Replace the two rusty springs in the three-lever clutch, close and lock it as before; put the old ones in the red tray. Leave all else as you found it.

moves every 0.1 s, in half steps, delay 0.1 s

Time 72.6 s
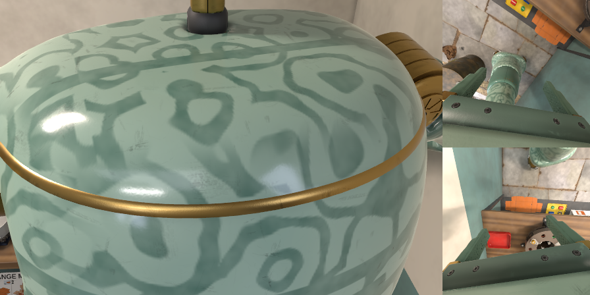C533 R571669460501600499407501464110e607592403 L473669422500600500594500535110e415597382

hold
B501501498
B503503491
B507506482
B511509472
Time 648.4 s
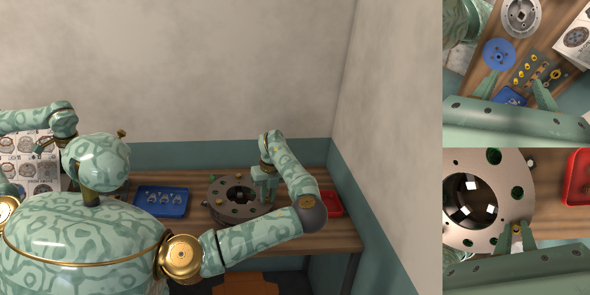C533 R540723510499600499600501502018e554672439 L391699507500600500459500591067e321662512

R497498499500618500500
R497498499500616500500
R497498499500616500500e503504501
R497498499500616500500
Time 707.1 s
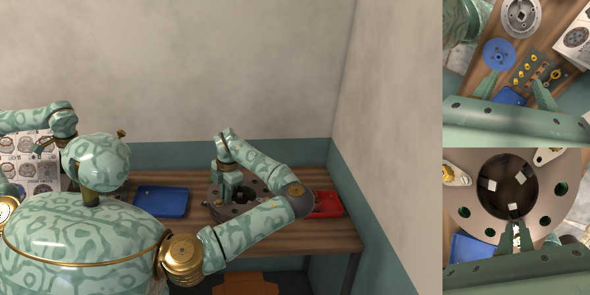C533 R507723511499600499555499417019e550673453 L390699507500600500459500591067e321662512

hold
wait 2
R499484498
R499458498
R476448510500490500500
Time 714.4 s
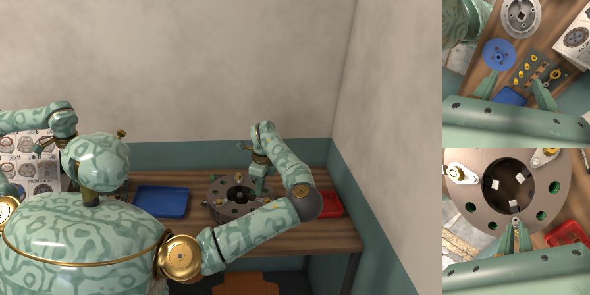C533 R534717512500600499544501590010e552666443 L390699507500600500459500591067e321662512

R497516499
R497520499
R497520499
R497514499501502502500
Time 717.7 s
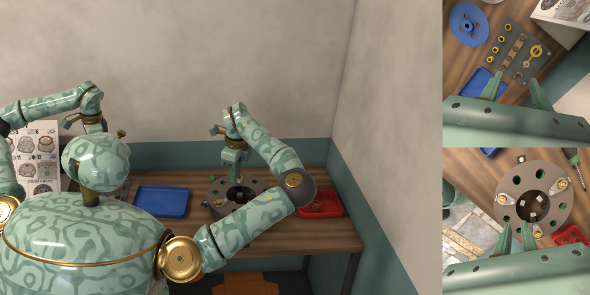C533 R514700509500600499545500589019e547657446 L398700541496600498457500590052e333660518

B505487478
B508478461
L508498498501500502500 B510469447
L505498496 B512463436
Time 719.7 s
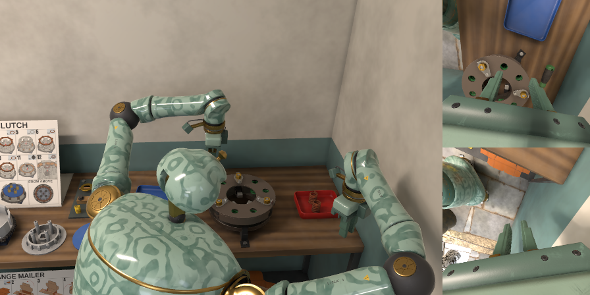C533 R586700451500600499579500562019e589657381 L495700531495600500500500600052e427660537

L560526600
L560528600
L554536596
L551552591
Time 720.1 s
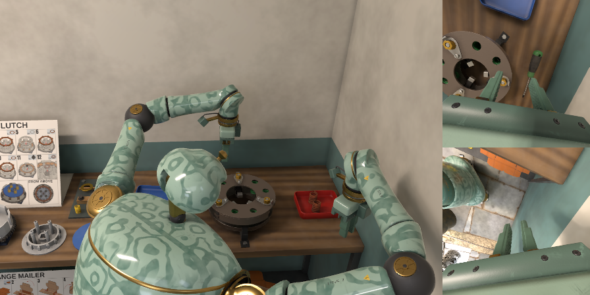C533 R586700451500600499579500562019e589657381 L507706552495600499500501600052e438662537

L539576575
L527590556
L512562532
L504524511
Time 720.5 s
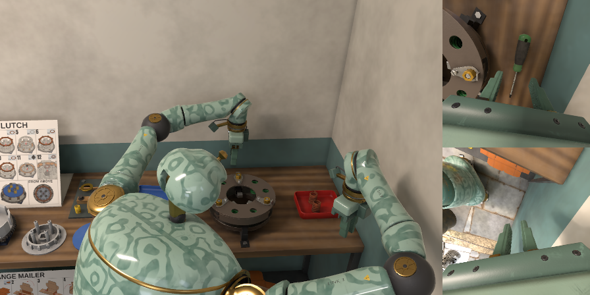C533 R586700452500600499579500562019e589657381 L514722566495600499500501600052e450670537

hold
hold
hold
hold
L498528501
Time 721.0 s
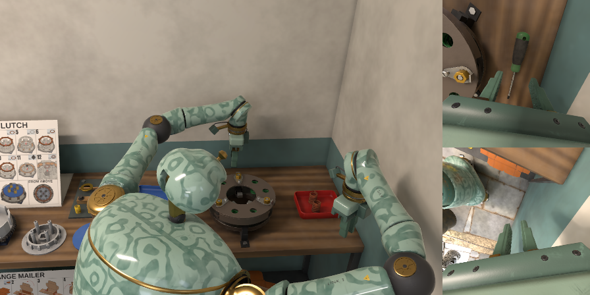C533 R586700451500600499579500562019e589657381 L515723566495600500500500600052e451672538

L498560501499498498500
L496574501
L496568499501500497500
L497556499501500497500
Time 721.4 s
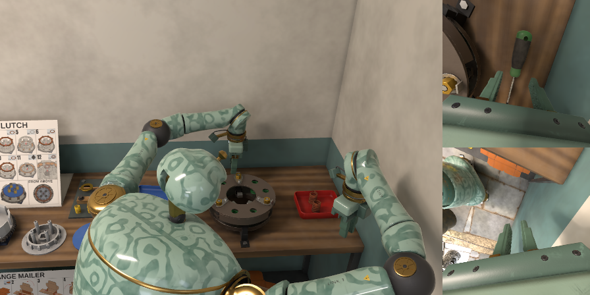C533 R586700452500600499579500562019e589657381 L514735567496600500499500600052e449679540

L497548499
L498546501
L497544499
L499526498
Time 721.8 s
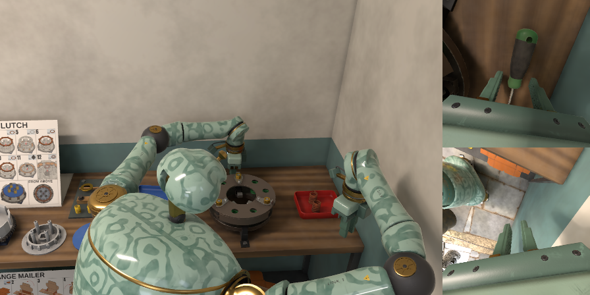C533 R586700451500600500579500562019e589657381 L514745567497600500499500600052e448684540

hold
hold
L499504498500500500460
L499504498500500500460
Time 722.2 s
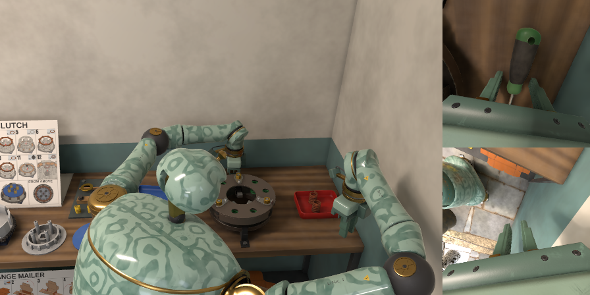C533 R586700451500600500579500562019e589657381 L514747567497600500499500600051e448685541

L499504498500500500460
L498504501501500502490
L498502501501500502490
L500494500500500500490
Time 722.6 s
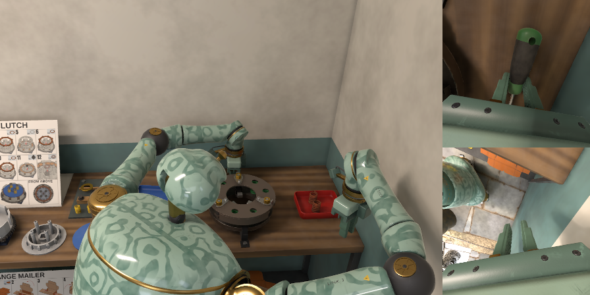C533 R586700451500600500579500562019e589657381 L514747566497600500499500600027e448685541

L500480500
L502446499
L501422497
L501440497
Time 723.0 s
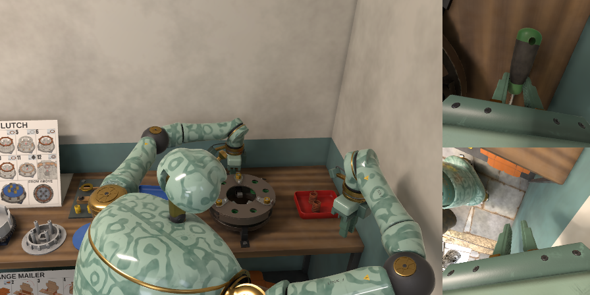C533 R586700452500600499579500562019e589657381 L514743567497600500499500600027e448683540

L500476500
hold
hold
hold
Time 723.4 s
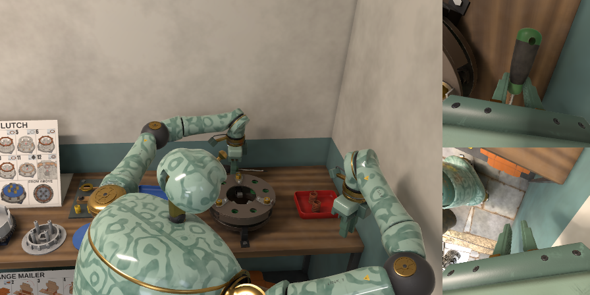C533 R586700451500600499579500562019e589657381 L514735567497600500499500600027e449679540

hold
hold
R473462519504526507520 L505458482487470494500
R445422539509550514540 L511418463475442487500
R432402550510560518500 L512396454469428483500
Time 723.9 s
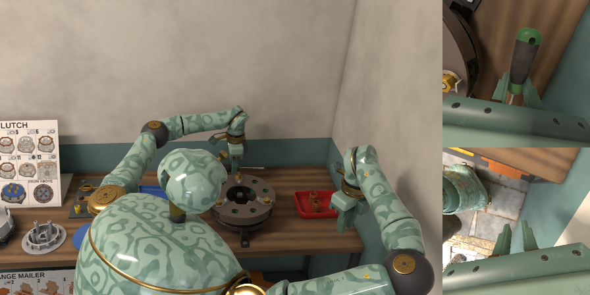C533 R583695454497600502586502552036e589656382 L515730564501600494485506599027e448678540

R434404549510562518508 L514402451470428485500
R436406550509562520500 L521408447468428485500
R434406549505562522500 L524418438466428486500
R432404550504560524500 L523430427461430492500
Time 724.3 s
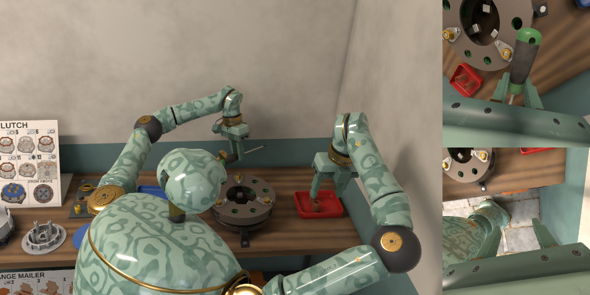C533 R569675465486598511599513510060e584649391 L519710554520595478440530574027e443674540

R433404551504560524500 L523442415453434498500
R436404550502560525500 L528454405450438502500
R436414548500560527500 L532462399448438502500e494548508
R438464548499562530500 L534464396448436500500
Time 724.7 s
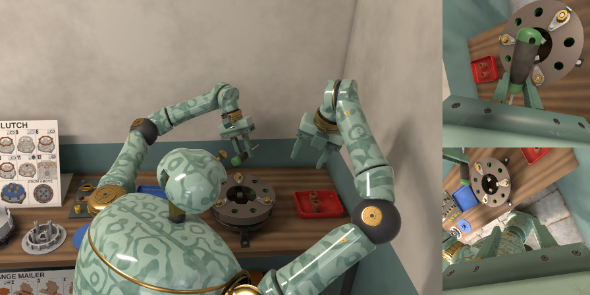C533 R556656475476595520590529468060e577641402 L525699536536585462416547526027e440677541

R445516545498560532500 L534464398448438500500
R469528529499538521500 L534464396443444506500
R489512510501516508500 L533464395437452512500
L530460393433456514500
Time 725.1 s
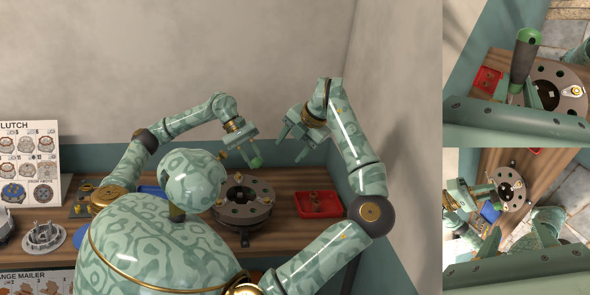C533 R547656483469591527568542440060e577644408 L532691515553569451415543470027e439687542

L530460393431456514500
L532462397431456514500
L530466404437460512500
L519476437458476507500
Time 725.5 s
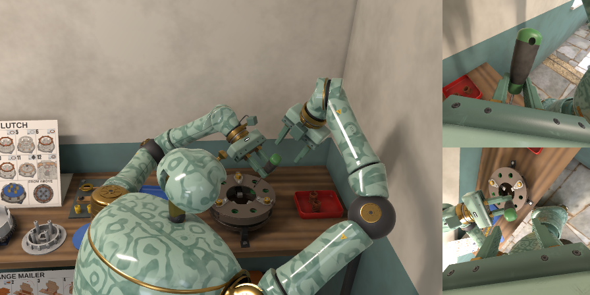C533 R547656483469591528568542440060e577644408 L539683494565548441429510431027e445696541

hold
L501500497496498499500
hold
L499500498
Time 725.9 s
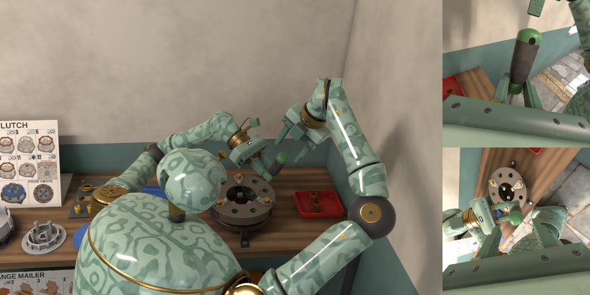C533 R547656483469591528568542440060e577644408 L541681489568542440434499425027e447700540

hold
hold
R499500498
R501500497 L501500497
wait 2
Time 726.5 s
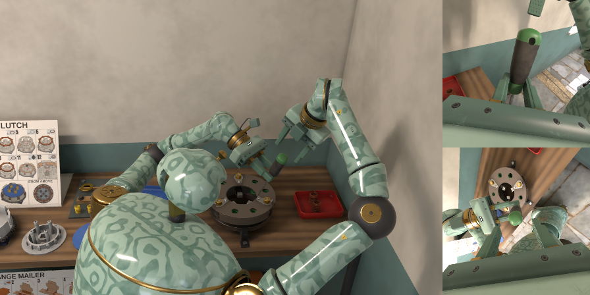C533 R547656483469591528568542440060e577644408 L541682488568542440434500425027e448700540

hold
hold
B498504508
L499498498 B495512522
B491520538
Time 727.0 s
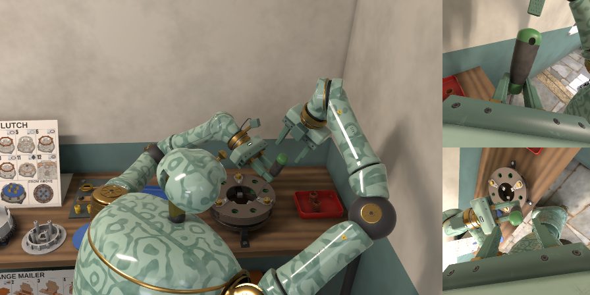C533 R546656484468591528569542441060e575644411 L539682490569542441435500424027e442700541

B487527552
B484533563
B482536570
R496498499 B481537573
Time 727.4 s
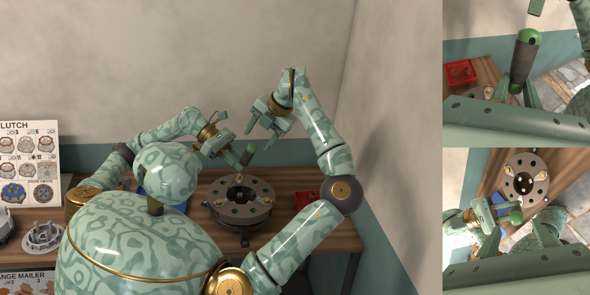C533 R523656499465591523576542451060e563644429 L516682503576542451446500416027e416700541

B481537572
B483535567
B485530558
B488524546
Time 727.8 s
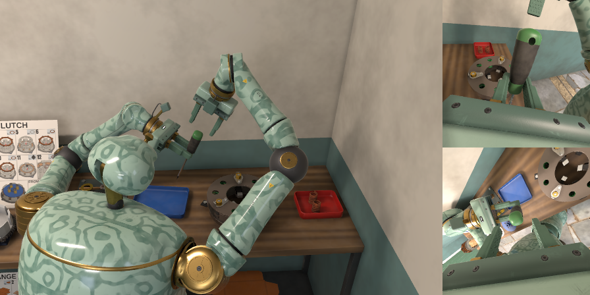C533 R479656516461591514585542469060e533644459 L472682519586542469466500406027e362700532

B492516531
B497508515
L506500498501500502500
hold
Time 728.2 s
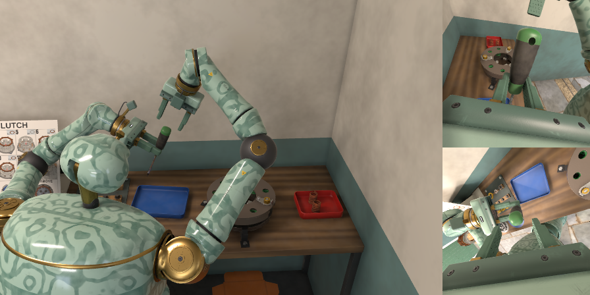C533 R464656519460591511588542476060e525644465 L456681522588541476474500403027e350700527

hold
hold
hold
hold
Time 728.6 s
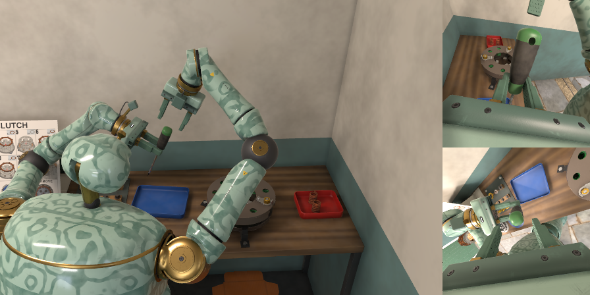C533 R465656519460591511587542476060e525644465 L457682522587542476474500404027e351700528

hold
hold
R490522503
R484546507500498500500
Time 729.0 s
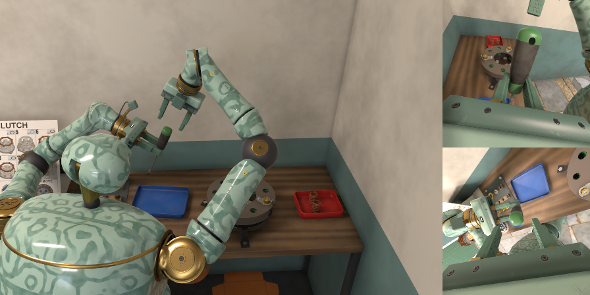C533 R465656520460591511587542476060e525644465 L457682522587542476474500404027e351700528

R480552511
R481544506503498501500
R482538504
R484536503
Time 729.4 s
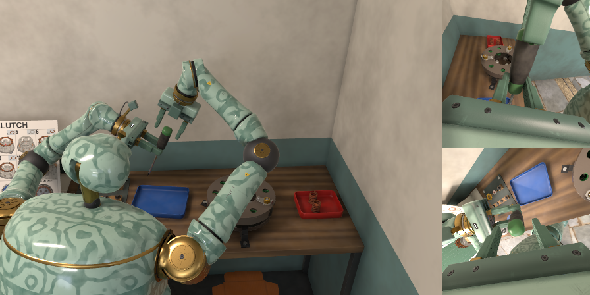C533 R461666521459591511588542477060e527649468 L457682522587542476474500404027e351700528

R482538504
R482534504
R488520502
R496506499
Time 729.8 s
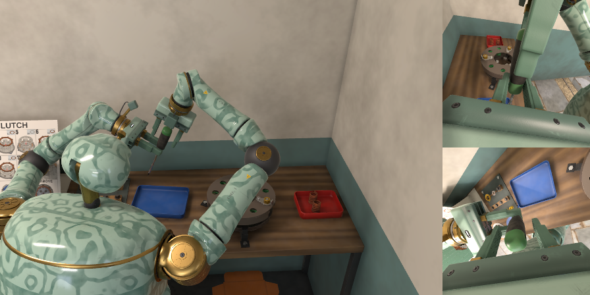C533 R458674522459591512588542477060e528653471 L457682522587542476474500404027e351700528

hold
hold
R499498498500500500460
R499498498500500500460
R499498498500500500460
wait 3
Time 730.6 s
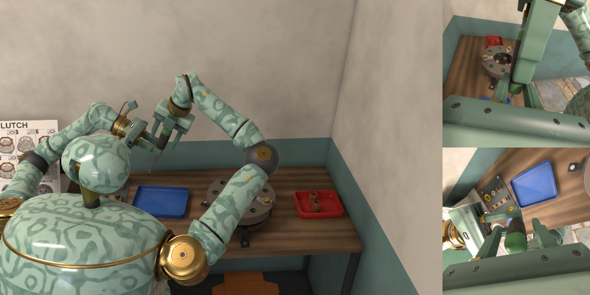C533 R457675523459591512588542477051e528654471 L457682522587542476474500404027e351700528

R499500498500500500464
hold
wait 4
L499498498500500500526
hold
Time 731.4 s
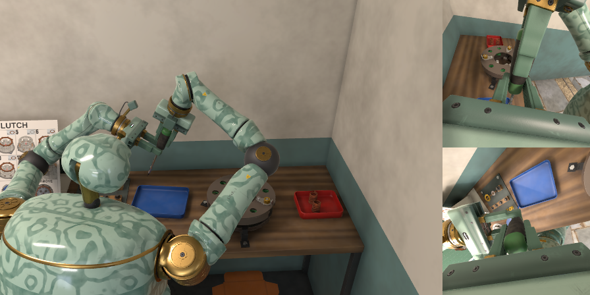C533 R457675522459591512588542477029e528654471 L457682522587542476474500404027e351700528

hold
hold
R531498505494512489500 L492494501
R585500514482534472500 L475486506
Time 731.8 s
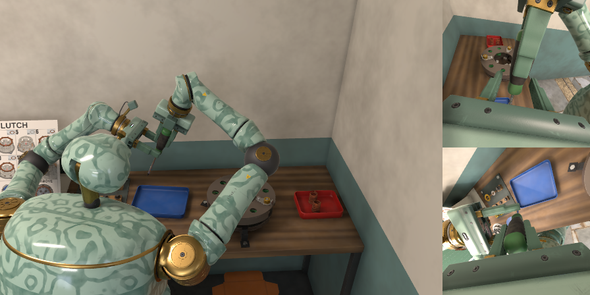C533 R457675522459591512588542477029e528654471 L457682522587542476474500404053e351700528

R625500522476550457500 L459480509
R638500524472556452500 L455478510
R638500524476556459500 L465482507
R635500525485558473500
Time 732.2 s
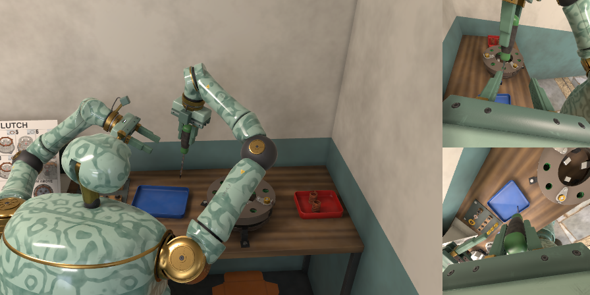C533 R483676527490599503581510442029e523644467 L449678524587542476474500403053e344698526

R633502526492558488500 L497498499
R631506527496558495500
R613512524499550496500
R586520518501540497500
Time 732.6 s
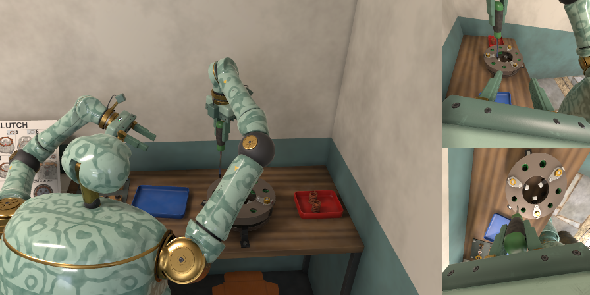C533 R506677533498600498556500417029e524644466 L448677524587542476474500404053e344698526

R554520512503526497500
R525512505
hold
R499498498
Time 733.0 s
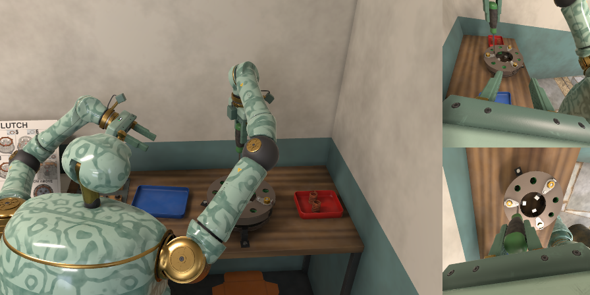C533 R519681536499600499538500408029e526647467 L448677524587542476474500403053e344698526

hold
hold
R499504503500498500500
R497508505500496500500
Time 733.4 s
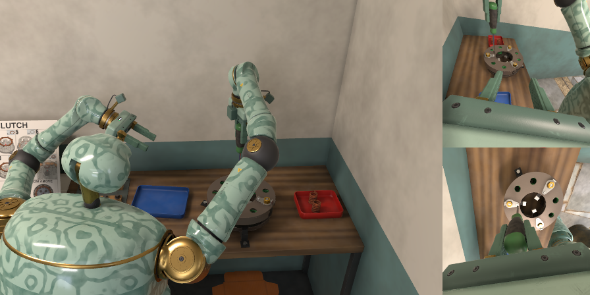C533 R519681536500600500539500408029e526647467 L448677524587542476474500404053e344698526

R497510505
R498508501
R499506498
R499506498
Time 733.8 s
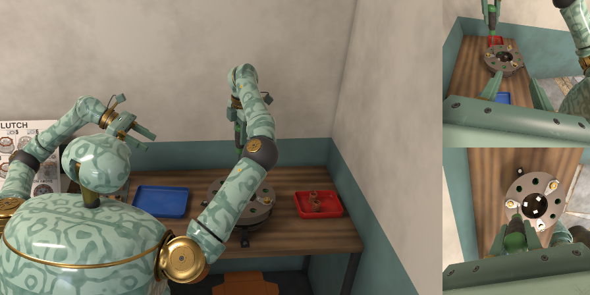C533 R519683537500600500540500408029e526648468 L448677524587542476474500404053e344698526

R500508500
R500510500
R502512499
hold
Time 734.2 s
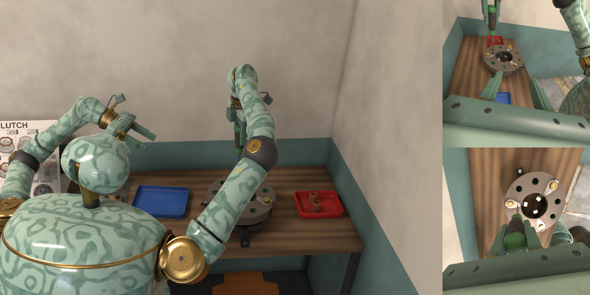C533 R518683536500600500540500408029e527648468 L448677524587542476474500404053e344698526

hold
hold
R500506500
R502500499
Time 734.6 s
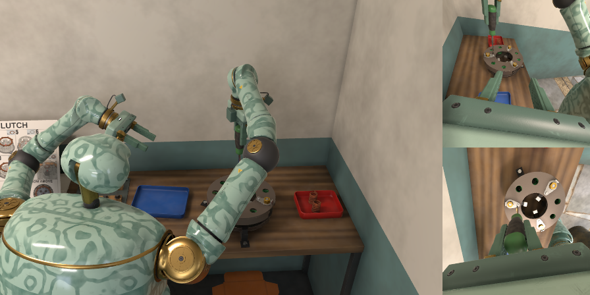C533 R518683536500600500540500408029e527648467 L448677524587542476474500404053e344698526

R503500497
R503502495
R504502492
R504502492
